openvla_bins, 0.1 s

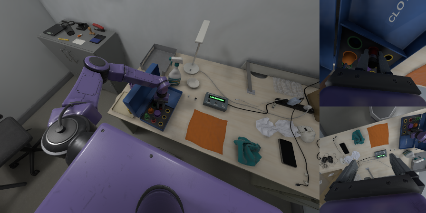R 399 -92 184, 0 47 88, -91 -37 20, 94. L 9 1 791, -3 64 77, 99 14 -8, 26. Base. Head 25 62. Camera 747, 0 -47 -88

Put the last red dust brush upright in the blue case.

128 128 128 128 128 128 255 128 128 128 128 128 128 61 128 128 128 128 128
